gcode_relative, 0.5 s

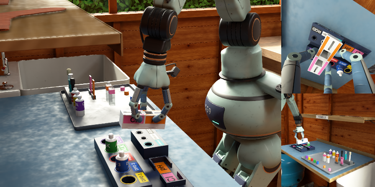R 420 292 121, 12 -4 -99, 6 100 -3, 43, tips 0 -37 147, 21 13 145, -23 13 145. Base. Camera 718 1226 512, -27 -91 -32, -96 29 -1

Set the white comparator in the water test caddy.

G91 G1 X-9.9 Y44.7 Z-8.7 A-4.6 B2.0 C35.8 S28.0
